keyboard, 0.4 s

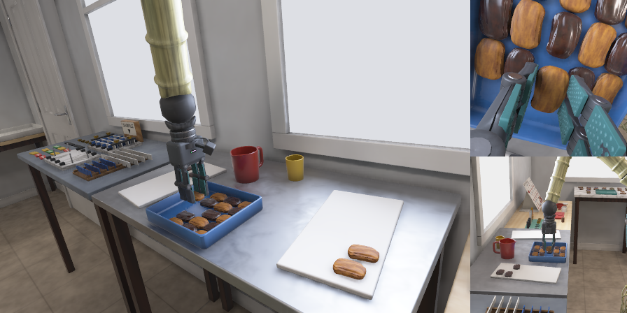R -151 326 719, 0 100 1, -68 1 -74, 35. Base. Camera 391, -4 32 95, 99 12 0

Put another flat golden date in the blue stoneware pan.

> f22 x2
